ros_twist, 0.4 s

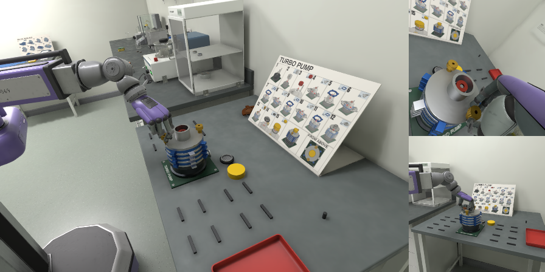R 543 -375 154, 0 1 -100, 38 -93 -1, 16, tips 14 32 121, 23 63 122, 6 63 121, -8 31 76, -17 31 67. Base. Camera 359 -954 516, 41 73 -54, 83 -55 -11

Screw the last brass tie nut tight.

twist: {linear: {x: 0.001, y: 0.001, z: 0.000}, angular: {x: -0.01, y: 0.00, z: -1.93}}
gripper: {position: 0.000}
thumb: {thumb_x: 0.000, thumb_y: 0.002, thumb_z: -0.001}
index: {index_x: 0.000, index_y: -0.002, index_z: -0.002}
middle: {middle_x: 0.000, middle_y: 0.000, middle_z: 0.001}
ring: {ring_x: 0.001, ring_y: -0.003, ring_z: -0.013}
little: {little_x: 0.003, little_y: 0.000, little_z: -0.012}
cmd_vel: {linear: {x: 0.000, y: 0.000}, angular: {z: 0.000}}
